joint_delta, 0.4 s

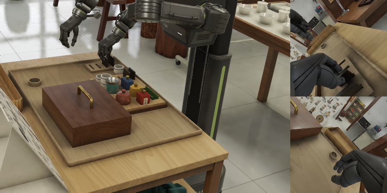R joints 117 29 -121 100 75 -51 70, 583 -80 950, 0 1 -100, 98 17 0, 13, tips 12 26 105, 20 52 106, 5 52 105, -8 33 55, -17 33 50. L joints 102 -3 -112 111 59 -81 121, 406 -103 856, 0 0 -100, -100 1 0, 3, tips 12 -31 104, 20 -47 106, 5 -47 105, -8 -34 53, -17 -33 48. Torso joints 642. Base. Camera 1219 1521 1614, -48 -75 -46, -86 50 9

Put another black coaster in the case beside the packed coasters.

R500500500500500500500499t500500500i500500500m500500500r500500500l500500500 L515512515513515494491497t501491498i499506498m500505498r500500498l500500497 B500500500
